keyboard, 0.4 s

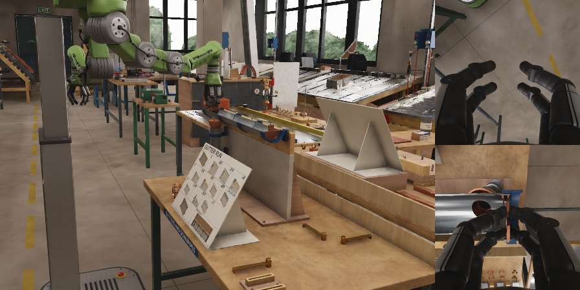R -21 264 2043, -1 100 2, -40 -2 92, 0, tips 19 -5 146, 18 7 146, -18 6 146, -18 -6 145. L -740 296 2257, 0 100 0, -98 0 21, 33, tips 19 24 146, 18 -25 147, -18 -24 147, -18 24 147. Base. Camera 647, 0 22 97, 100 -2 0

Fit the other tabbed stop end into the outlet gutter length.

R> a1 s1
